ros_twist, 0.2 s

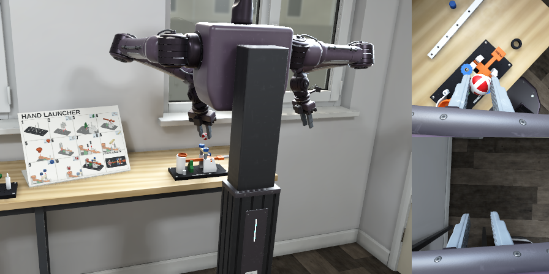R 337 -508 215, 5 -37 -93, -99 -12 0, 31. L 373 -17 181, 24 -29 -93, -78 -63 0, 30. Base. Camera -1234 597 709, 89 -34 -30, -34 -94 5

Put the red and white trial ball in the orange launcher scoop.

right_twist: {linear: {x: 0.000, y: 0.000, z: 0.000}, angular: {x: 0.00, y: 0.00, z: 0.00}}
right_gripper: {position: 0.031}
left_twist: {linear: {x: 0.026, y: 0.222, z: -0.023}, angular: {x: -0.07, y: -0.05, z: 0.82}}
left_gripper: {position: 0.000}
cmd_vel: {linear: {x: 0.000, y: 0.000}, angular: {z: 0.00}}
